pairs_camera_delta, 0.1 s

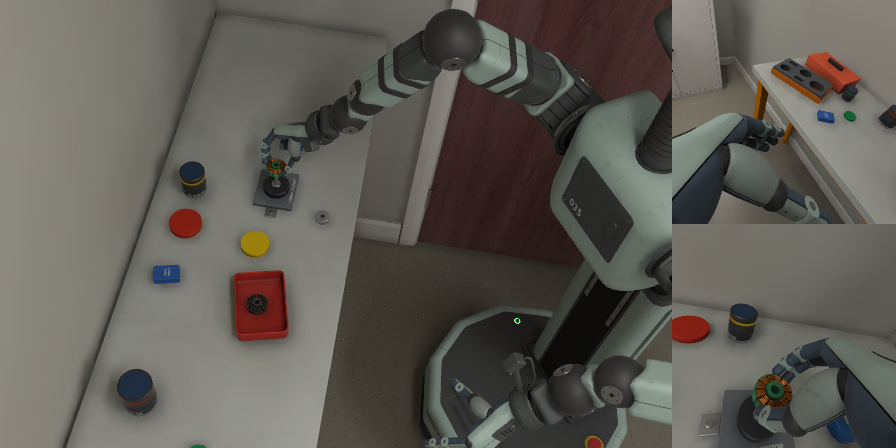R -117 -117 1625, -36 77 53, -74 -58 35, 34, tips 13 15 104, 20 61 105, 6 62 105, -8 36 47. L 161 284 1240, -69 -15 70, 40 -89 21, 81, tips 13 10 103, 18 -89 104, 3 -89 105, -11 -90 102. Base. Camera 2233, 6 -56 -83

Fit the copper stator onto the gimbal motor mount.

R: position x=-1 y=+2 z=+3 grip=-15 thumb thumb_x=+1 thumb_y=+13 thumb_z=-3 index index_x=+0 index_y=-6 index_z=-1 middle middle_x=+0 middle_y=-6 middle_z=-2 ring ring_x=+0 ring_y=+0 ring_z=+0 | L: position x=+0 y=+0 z=+0 rotation rx=+0.1 ry=+0.0 rz=+0.0 | base forward=+0 left=+0 turn_left=+0.0
